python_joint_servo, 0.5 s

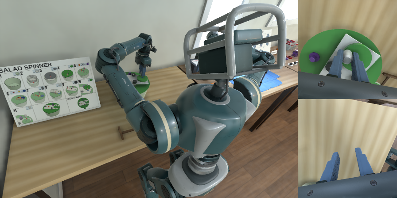R joints 122 68 -99 119 -70 103 120, 357 -293 204, 0 0 -100, -93 -38 0, 34. L joints 112 15 -104 76 -68 88 152, 506 44 169, 1 1 -100, -100 -6 -1, 19. Torso joints 377. Base. Camera -211 410 695, 63 -38 -68, -45 -89 9
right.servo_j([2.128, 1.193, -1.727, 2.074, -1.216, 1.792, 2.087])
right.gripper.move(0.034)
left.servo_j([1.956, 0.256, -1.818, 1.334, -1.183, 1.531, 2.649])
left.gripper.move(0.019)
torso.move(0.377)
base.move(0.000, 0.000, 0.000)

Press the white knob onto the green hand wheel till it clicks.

right.servo_j([2.130, 1.192, -1.725, 2.073, -1.214, 1.795, 2.088])
left.servo_j([1.959, 0.257, -1.817, 1.337, -1.178, 1.538, 2.649])
left.gripper.move(0.000)
torso.move(0.376)
